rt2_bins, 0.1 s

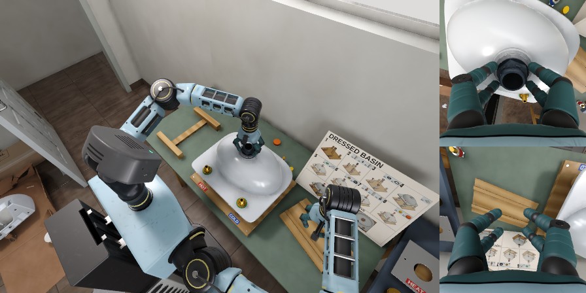R 420 -368 251, 0 0 -100, -14 99 0, 33, tips 18 -25 131, 19 25 131, -19 24 131, -19 -25 131. L 492 1 256, 0 0 -100, 34 -94 0, 47, tips 18 32 131, 19 -31 131, -19 -32 131, -19 31 131. Base. Camera 82 -343 1013, 35 47 -81, 73 -68 -7

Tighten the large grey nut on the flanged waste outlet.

0 128 128 128 128 128 128 178 128 128 128 128 128 128 128 128 128 128 128 128 128 128 128 127 126 172 147 128 128 128 128 128 128 128 128 128 128 128 128 128 128 128
